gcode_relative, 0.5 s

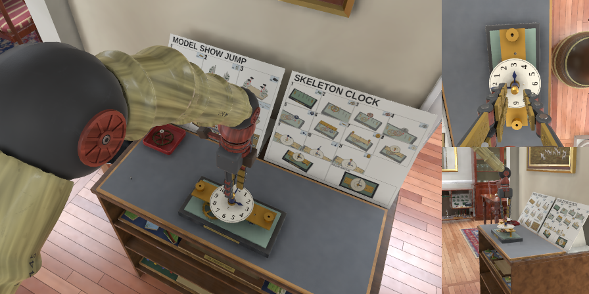R 642 -53 166, 1 0 -100, -100 3 -1, 28. Base. Camera 200 -225 895, 58 27 -77, 44 -90 1

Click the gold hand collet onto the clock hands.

G91 G1 X-0.8 Y-0.4 Z84.4 A0.0 B-0.3 C0.0 S27.7
